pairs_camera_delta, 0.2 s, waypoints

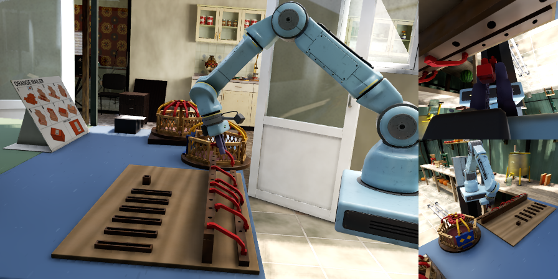R 43 34 1176, 29 95 9, 33 -18 93, 9. Base. Camera 393, 7 -97 -21

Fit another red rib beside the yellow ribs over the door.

position x=-8 y=-18 z=+30 rotation rx=-1.7 ry=+16.8 rz=+4.0 grip=-9 | base forward=+0 left=+0 turn_left=+0.0
